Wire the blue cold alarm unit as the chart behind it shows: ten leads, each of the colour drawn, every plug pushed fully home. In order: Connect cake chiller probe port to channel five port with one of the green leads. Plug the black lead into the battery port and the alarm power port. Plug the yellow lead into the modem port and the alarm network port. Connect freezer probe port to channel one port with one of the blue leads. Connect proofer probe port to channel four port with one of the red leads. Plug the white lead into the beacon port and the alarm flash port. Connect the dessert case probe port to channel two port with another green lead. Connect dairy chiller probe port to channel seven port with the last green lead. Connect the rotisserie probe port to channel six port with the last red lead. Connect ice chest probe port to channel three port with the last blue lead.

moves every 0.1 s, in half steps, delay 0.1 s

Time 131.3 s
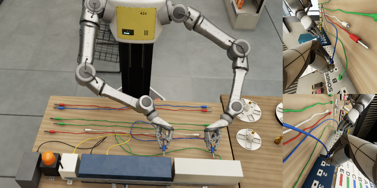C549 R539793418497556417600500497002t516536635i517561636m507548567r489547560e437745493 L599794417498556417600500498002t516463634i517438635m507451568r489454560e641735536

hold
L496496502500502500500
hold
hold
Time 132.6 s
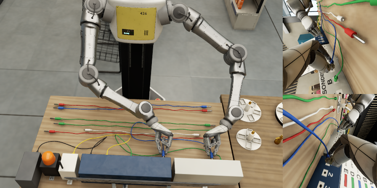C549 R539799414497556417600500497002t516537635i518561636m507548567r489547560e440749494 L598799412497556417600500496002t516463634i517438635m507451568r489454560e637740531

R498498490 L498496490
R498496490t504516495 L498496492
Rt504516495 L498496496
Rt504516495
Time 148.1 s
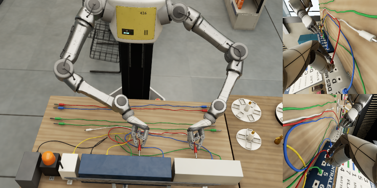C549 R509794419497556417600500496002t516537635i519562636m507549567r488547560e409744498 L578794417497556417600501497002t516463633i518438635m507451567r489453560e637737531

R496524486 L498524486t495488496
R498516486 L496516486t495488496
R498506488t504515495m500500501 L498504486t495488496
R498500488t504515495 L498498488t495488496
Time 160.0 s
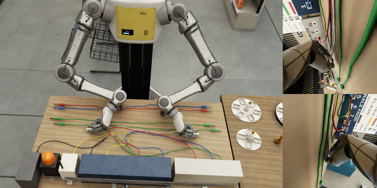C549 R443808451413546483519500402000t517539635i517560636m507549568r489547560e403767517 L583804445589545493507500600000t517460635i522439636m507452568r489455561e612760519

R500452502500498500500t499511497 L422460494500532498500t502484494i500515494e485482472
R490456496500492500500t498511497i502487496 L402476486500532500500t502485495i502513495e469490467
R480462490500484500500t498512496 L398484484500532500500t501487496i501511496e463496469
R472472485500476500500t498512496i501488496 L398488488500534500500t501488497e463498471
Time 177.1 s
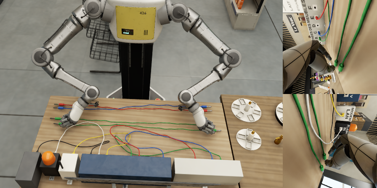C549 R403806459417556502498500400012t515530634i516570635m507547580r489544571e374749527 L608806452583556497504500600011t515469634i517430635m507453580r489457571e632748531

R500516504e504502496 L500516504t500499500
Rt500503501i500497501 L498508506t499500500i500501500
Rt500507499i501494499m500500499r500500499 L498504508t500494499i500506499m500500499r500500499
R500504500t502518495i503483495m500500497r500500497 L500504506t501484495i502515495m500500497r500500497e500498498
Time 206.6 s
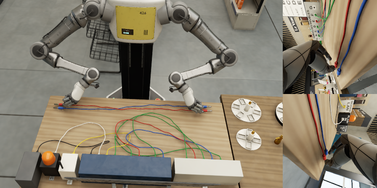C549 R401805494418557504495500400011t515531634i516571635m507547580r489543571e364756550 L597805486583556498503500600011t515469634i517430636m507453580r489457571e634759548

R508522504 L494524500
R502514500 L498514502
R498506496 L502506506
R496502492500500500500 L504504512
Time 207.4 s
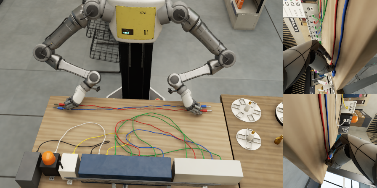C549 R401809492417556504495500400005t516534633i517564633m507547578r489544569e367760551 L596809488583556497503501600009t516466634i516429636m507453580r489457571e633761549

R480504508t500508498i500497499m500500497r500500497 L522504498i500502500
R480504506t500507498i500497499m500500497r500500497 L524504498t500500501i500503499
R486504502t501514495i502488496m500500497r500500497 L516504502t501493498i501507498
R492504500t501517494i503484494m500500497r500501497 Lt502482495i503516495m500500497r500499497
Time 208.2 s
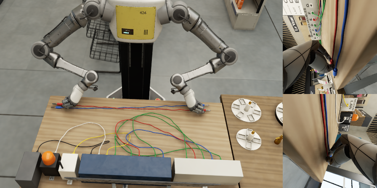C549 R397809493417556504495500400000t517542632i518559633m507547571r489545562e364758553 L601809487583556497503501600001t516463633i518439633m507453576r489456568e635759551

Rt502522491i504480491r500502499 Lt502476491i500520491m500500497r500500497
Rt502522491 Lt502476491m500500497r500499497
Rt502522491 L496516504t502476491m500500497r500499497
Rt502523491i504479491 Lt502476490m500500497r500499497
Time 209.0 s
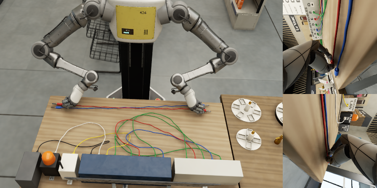C549 R397809493417556504495500400000t517542633i518558634m507548568r489547560e365758553 L601808487583555497502502600001t516463633i523440633m507452569r489455561e636759550

R502492512t502523491i504480491 L496506506t502476490
R506494518t501515495i502487495m500501499r500500499 L498504506t502476491r500499500
R506498522t500510497i501492497 Lt502476491
R504500518t500509497i501493497m499500500r499500500 Lt501485495i497514494
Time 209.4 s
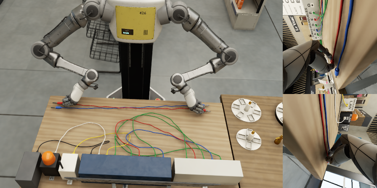C549 R398808495417556504495500400000t517542633i518559634m507549567r489547560e364758554 L601808487583555497502501600001t517462633i524440634m507452568r489453560e636758550

R502500510t499503498i500499499m500499505r500498504 Lt500498499i499502499
Rt499494500i499507501m500496507r500499505 Lt500501500i501500500r500501500
Rt498490501i498511502m500500508r500498507 Li502500500
Rt498489501i499510501m500500505r500499506 Lt500500499i501499500
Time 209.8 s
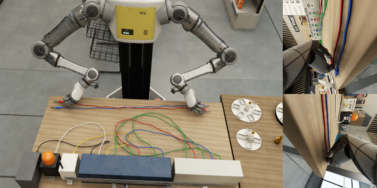C549 R398809497417556504495500400000t517539633i517563634m507546573r489545564e364759555 L601808487583556497503501600004t516465634i523439634m507452568r489454560e636758551

Rt499494501m500500503r500499506 Li501498500
Ri500501500m500500502r500499504 L500504502t500502500i500496501m500501502r500500502
Rm499500502 Li500495501
Rm499500502 Lt500500501i495493502m499501512r500502510
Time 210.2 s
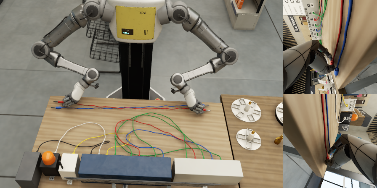C549 R399809497417556504495500400012t515531634i517570635m507547577r489544571e364759555 L601808487583556497503501600005t516467633i523439633m507452569r489454561e636758551

Rm500500502 Lt500494499i495498500m500501509r500502507
Rm500500502 Lt500502501i495492502m500500507r500501506
R500498502 Li498496501m500500503r500500503
Li498496501
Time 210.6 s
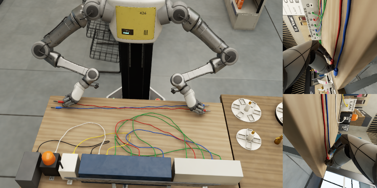C549 R399809497417556504495500400011t515531634i517570636m507547580r489543571e364759555 L601809487583556498503500600007t516466634i517432635m507453579r489456570e636759551

Li499499500
hold
hold
hold
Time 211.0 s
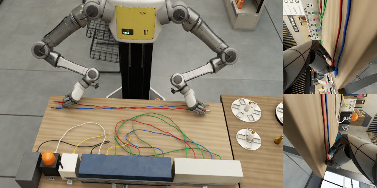C549 R399808497417556504495500400011t515531634i517570636m507547580r489543571e364759555 L601809487583556498503500600011t515469634i516430635m507453580r489456571e636758551

R484500504500504500500 L492500502500504500500
R470502505500508500500e488484506 L484502504500508500500
R476506504 L488504504
R492508502 L496508502
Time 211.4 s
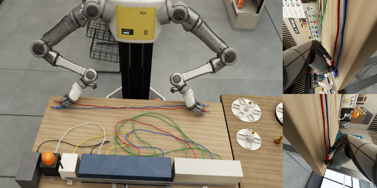C549 R395809497417556506492500400011t515531634i517570636m507547580r489543571e363757556 L599809488583556495506500600011t515469634i516430635m507453580r489456571e636759551

hold
hold
R500504502t500503500i500498500 Lt500497500i500502500
Rt501506500i501495500 Lt501494500i501505500
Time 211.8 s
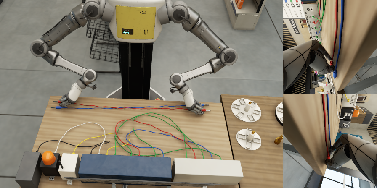C549 R394809498417556506492500400011t515531635i516570635m507547580r489543571e363756556 L598809488583556495506500600011t515469634i516430635m507453580r489456571e635759551

hold
Rt501507500i501493500 Lt501493500i501506500
Rt501508499i501492499 Lt501492499i501507499
Rt501509499i501492499 Lt502491499i501508499
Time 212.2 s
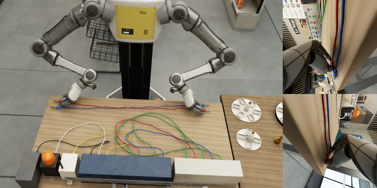C549 R394809498417556507492500400008t516533636i516567636m507547580r489543571e363757556 L598809488583556495506500600009t515468636i516432636m507453580r489456571e635759551

Rt501509499i501491499 Lt502490499i501508500
Rt502509499
Rt502510499i501495500 Lt502490499i501508499
Rt502515495i502487495m500500499r500500499 Lt502489497i502510497
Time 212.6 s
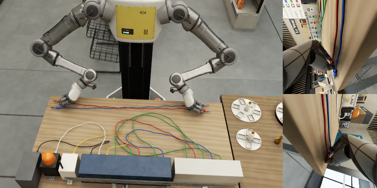C549 R394809498417556507492500400003t516536636i517563637m507547580r489543571e363757556 L598809488583556495506500600003t516465636i517437637m507453580r489456571e635759550

Rt503525490i504477490m500500497r500500497 Lt503478492i504520492m500500497r500500497
Rt504534485i506469485m500500496 Lt504468487i506529487
Rt504533486i506471486r500500497 Lt504467486i506532485m500500496r500500497
Rt504533486i506471486m500500497r500500497 Lt504468487m500500497r500500497
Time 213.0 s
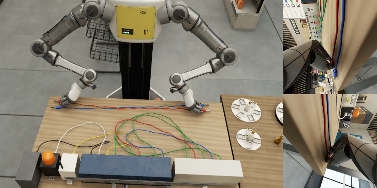C549 R394809498417556507492500400000t516537635i517561636m507547577r489543569e363756556 L598809487583556494506501600000t516462635i517438636m507453578r489456569e635759550

Rt504532486m500500497r500500497 Lt504469486i506531485m500500497r500500497
Rt504532486m500500497r500501497 Lt504469486m500500497r500500497
Rt504532487m500500497r500501497 Lt504469486m500500497r500499497
R502504502t504532487m500500497r500501497 Lt503469487m500500497r500499497
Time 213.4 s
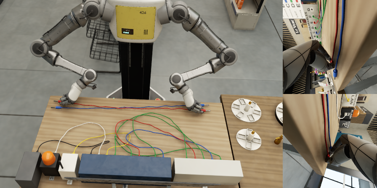C549 R394809498417556507492500400000t516538635i517561636m507547573r489544565e363756556 L598809487583556494506501600000t516462635i517438636m507453574r489456565e635759550

R502490502t504532487m500500497r500501497 L502496502t503469487m500500497r500499497
R502472502t504532487m500500497 L502484502500502500500t503469487m500500497r500499497
R502446502500490500500t503529489i505473488m500500497r500501498 L502462504500510500500t503472489i505528487m500500497e518470498
R510430498500480500500t502520493i503481493m500501497r500501498 L498444504500518500500t502480493i503520492m500499497r500499498e528454499
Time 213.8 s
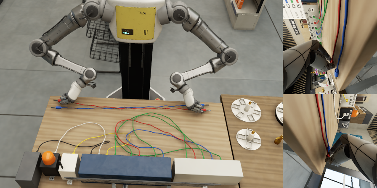C549 R394805497417556506493500400000t516538635i517561636m507547570r489545561e362756556 L598807487583556493508500600000t516462635i517439636m507453570r489454561e636758551

R540440479500472500500t502517495i503485495r500501499 L490442494500526500500t501484495i502516494r500499499e530448497
R567462457500466500500t502517494m500501499 L482450478500532500500t502484495m500499499e528446491
R583478442500462500500t502517495i503484494 L473464459500536500500t502481494i504520493
R585484440500462500500t502519493i502481492e527502443 L467478447500536500500t502478492i504522491
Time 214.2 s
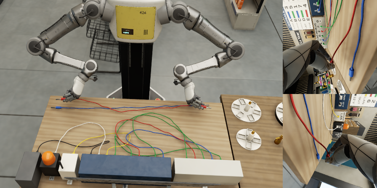C549 R405794490418556487516500401001t516538635i518562637m507549567r489546560e360750552 L595795483580556476529500596001t516463635i517438636m507452568r489453560e642748550

R585488440498460500500t502522492i503478491e525498445 L463484445500536502500t503475490i504525489
R585490442498460500500t503525491i505476490e525498449 L461488445500538502500t503472489i504528487
R583492442500460498500t503528489i504474488e527494451 L461490443498538500500t503469488i505530486
R583494442500460498500t504530487i505471486e523490454 L463490443498538500500t504468487i505531485
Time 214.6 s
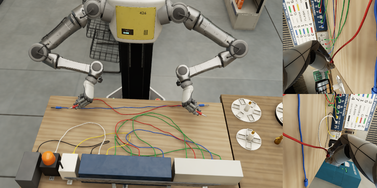C549 R424792476425555463544500410001t516538635i517562636m507549567r489546560e366751540 L587792470570556455554500584001t516462635i517439636m507452568r489453560e643740545

R583494442500460498500t504532487i506470486e523488456 L463492443500538502500t504468487
R583494440500460498500t504531487e523486456 L463492441500538502500t504468487
R583494440500460498500t504531487e525484455 L463494441500538502500t504468487
R581496440500460498500t504531487e525482457 L463494441500538502500t504468487
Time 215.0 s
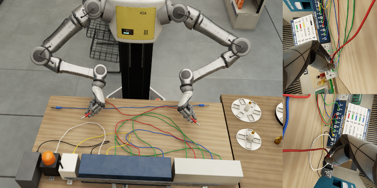C549 R443790461439555444568500427001t516538635i517562636m507549567r489546560e372749529 L578791456555555437575500566001t516462635i518439636m507452568r489453560e643735541

R583496438500460498500t504531487e525478455 L463494441500538502500t504469487
R581496438500460498500t504531487e527478457 L465494441500538502500t504469487
R581496438500460498500t504531487e527478457 L465496439500538502500t504468487
R579496436500460498500t504531487e531478457 L465496437500538500500t504468487
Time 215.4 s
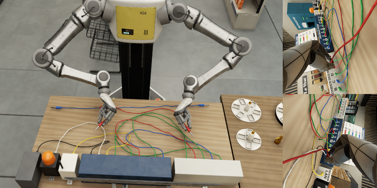C549 R462790447458555428586501449001t516538635i517562636m507549567r489546560e378744519 L569790442535556425590500543001t516462635i518439636m507452568r489453560e642730536

R579498436502460498500t504531487e533478457 L465496437500538500500t504469487
R577498436502460498500t504531487e537480459 L465496437500538502500t504469487
R571500439500460498500t504531487e537482463 L471502441500536502500t504469487
R561502441500462498500t504531487 L475506447500536502500t504468487
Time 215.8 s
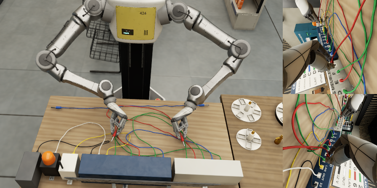C549 R480789432480556419597501476001t516538635i517562636m507549567r489546560e386740510 L561790428513556418599500516001t516462635i518439636m507452568r489453560e639730529

R543510449500468498500t504531487 L483510456500528500500t504468487
R525516457502478498500t504531487 L493514468500518500500t504469487
R509514472t504531487 L496512480500510500500t504472489i505528487
R500510484500496498500t504531487 L498508490t503480493i503520492
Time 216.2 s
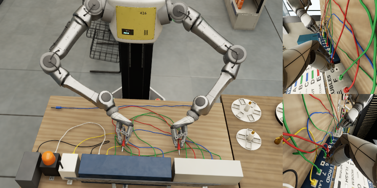C549 R489792421496556417600501496001t516538635i517562636m507549567r489546560e392738504 L557793419498556417600500497001t516462635i518439636m507452568r489453560e633735524

R498506494t503528489i505473488 L498502496t502484495i502516494
Rt502520493i503481492
R498498502t502516495i503484494 Li503517494
Rt502516495
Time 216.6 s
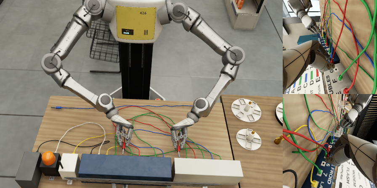C549 R489793420498556417600500497001t516538635i517562636m507549567r489546560e394740504 L557794418497556417600500497001t516462635i517438636m507452568r489453560e632737523

Rt502516495
Rt501516495
Rt502516495
Rt502516495 L498496504
Rt502516495
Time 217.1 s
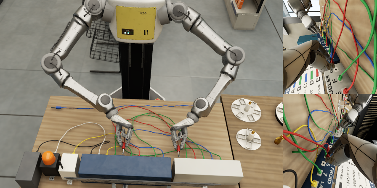C549 R489793420498556417600500497001t516538635i518562636m507549567r489546560e394740504 L557794418497556417600500497001t516462635i517438637m507452568r489453560e632737523

hold
hold
R498512496 L498512496
R498526490 L498524492
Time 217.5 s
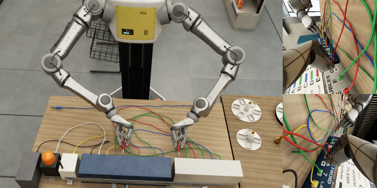C549 R489793420498556417600500497001t516538635i518562636m507549567r489546560e394740504 L557794418497556417600500497001t516462635i517438637m507452568r489453560e632737523

R498530486 L498526488
R498522486 L498518484
R498510486 L500510486
R500502488 L498502488
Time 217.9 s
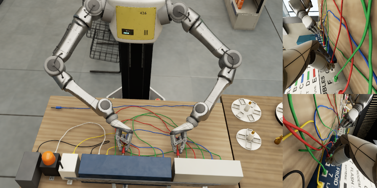C549 R489800416498556417600500497001t516538635i518562636m507549567r489546560e396745505 L557799414497556417600500497001t516462635i517438637m507452568r489453560e629742522

R498498490 L498498488
R498496490 L500498490
R498496490 L498496490
R498498492 L498496492
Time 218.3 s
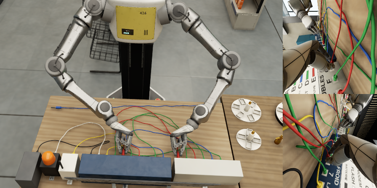C549 R489799413498556417600500497001t516538635i518562636m507549567r489546560e398745504 L557800412497556417600500497001t516462635i517438637m507452568r489453560e627743521

R498498496 L498498496
L498498500
hold
hold
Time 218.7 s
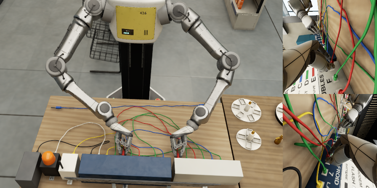C549 R489799412498556417600500497001t516538635i518562636m507549567r489546560e399745504 L557800410497556417600500497001t516462635i517438637m507452568r489453560e626743520

R498498494t503518494i502482493 L500496496t503482494i503519493
R498498488t503519494i502481493 L500496488t503481493i503520492
R500498484 L500498484t503481493
R498500482t504521493i504479492 L500500480t503477492i504524490
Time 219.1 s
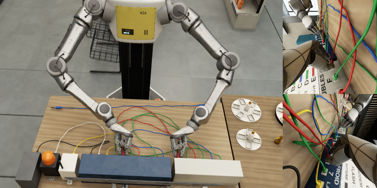C549 R489799411498556417600500497001t516538635i517562636m507549567r489546560e399745503 L557799410497556417600500497001t516462635i517438636m507452568r489453560e626743519

R498502480t504525491i504476490 L500500476t504473490i505526488
R498500480t505528489i505473488 L500500478t504470488i505530486
R498500478t505532487i503470485 L500498476t505467486i504533483
R497502474t506534485i504466482 L499500470t505464484i506536481
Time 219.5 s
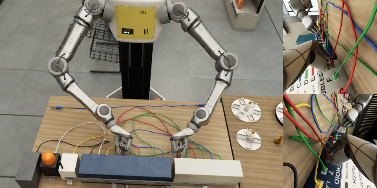C549 R489799408498556417600500497001t516538635i519561636m507549567r489546560e401745502 L557800407497556417600500497001t516462635i518439636m507452568r489453560e623744517

R497500472t506538482i507464480 L501500466t505462482i507536480
R497500474t506538482 L499498472t505462482
Rt505539482i507465481 Lt505462482
Rt505539482 L500498478t505462482
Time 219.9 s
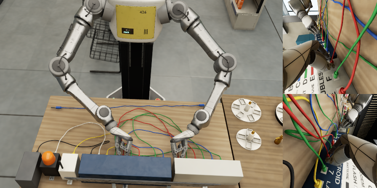C549 R489800406498556417600500498001t516538635i518560636m507549567r489546560e403745501 L557800404497556417600500496000t516462635i518439636m507452568r489453560e621744515

Rt505539482 Lt505462482
Rt505539482 Lt505462482
R496500480t505539482 L500498480t505462482
R496500490t505539482 L500498490t505462482
R496502500t504530488i505473487 L500498500t503471488i505528487
R498500500t501510497i501490497 L500498500t501490497i502510497
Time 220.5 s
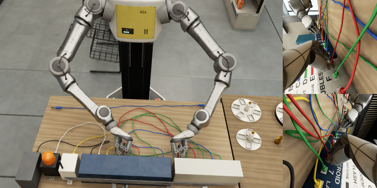C549 R489800406498556417600500497001t516538635i518561636m507549567r489546560e403745502 L557800405497556417600500497000t516462635i518439636m507452568r489453560e621744515

R498500500t500499500i501500500 Lt500501500i500499500
Ri501500500 L500498498
Rt500499500i500500499
Ri500500499 Lt500500499i500500499
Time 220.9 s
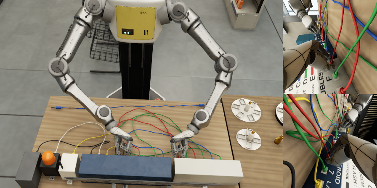C549 R489800406498556417600500497004t516536635i518563636m507549567r489546560e402745502 L557800404497556417600500497003t516464635i518437636m507452568r489453560e622744516

Rt500498499i500502499 Lt500502499i500498499
Rt499495499i499506500m500499503r500499503 Lt499505499i499494499m500501503r500501503
Rt499494499i498509499m500499505r500499506 Lt499507500i498491499m500500505r500503506
Rt500497500i499506500m500499508r500499506 Lt500503500i499494500m500503506r500502508
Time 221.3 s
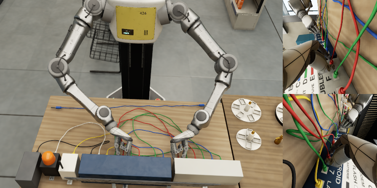C549 R489800406498556417600500497006t516534635i518564635m507549568r489546560e402745502 L557800404497556417600500497005t516465634i518435636m507452568r489453560e622744516

Ri499503500m500499507r500499506 Li500498500m500501507r500502507
R500498502t500501500m500501504r500499505 Li500501500m500499505r500500505
R500496502i499502501m500500502r500499504 L500496504m500499504r500500503
R500486508m500500502 L500490508
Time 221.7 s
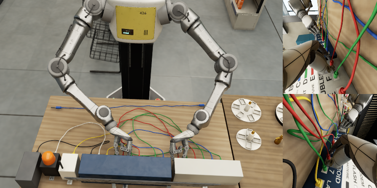C549 R488800406498556417600500497012t515530634i517569635m507547576r489544569e402745502 L557800404497556417600500497012t515469634i517429635m507453577r489457570e622744516

R500476516500502500500i499502501m500500502 L500480514m500500502
R499464534500508500500m500500502 L499468526m500500502
R497456550500516500500i500499500m500500502e476468496 L499460540
R483460564500524500500e470476505 L503462554
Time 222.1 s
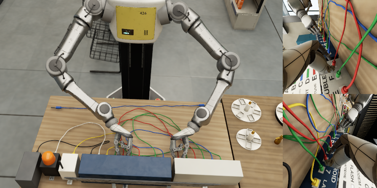C549 R489796410496556417600500495013t515531634i516572636m507547579r489544571e399741502 L557796407498556417600500497012t515469634i516429635m507453579r489456571e626740517

R467472571500528500500e464490517 L509468566500498500500
R449484569500530500500i500499499e462502525 L515478570500492500500
R435492565500532500500e461508531 L519488570500484500500
R429496559500532500500 L523494570500474502500
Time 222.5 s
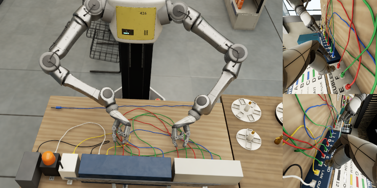C549 R482789424480556420597500475012t515531634i516571636m507547580r489544571e391738505 L559790421500556417600500500012t515469634i516429635m507453580r489456571e635733525

R429498557500532500500 L525496569500466500500
R427500556500532502500 L525496569500464500500
R425498554500532502500e471510531 L525496567500464500500
R427500554500532502500e471510531 L527500567500464500500
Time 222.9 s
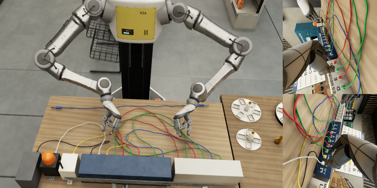C549 R466788437462556427588500453012t515531634i516570635m507547580r489544571e382741513 L566789436519556419597501523012t515469634i516429635m507453580r489456571e642729534

R427502554500532500500e475512533 L527498565498464498500
R425500552500532500500e475512535 L529500565500464498500
R425500552500532502500e475510535 L527500565500464500500
R423502552500532502500e477510534 L527500565500464498500
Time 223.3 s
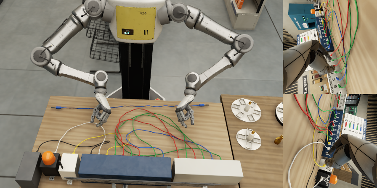C549 R449788449446557438575499434012t515531634i516570635m507547580r489544571e375743521 L573789450540556427587501548012t515469634i516429635m507453580r489456571e645729541

R423502552500532502500e477508534 L529500565500464498500
R423504552500534502500e477510536 L529502565500462500500
R423502550498534502500e479508536 L529502563500462498500
R425504550500532502500e477504536 L529502563500464498500
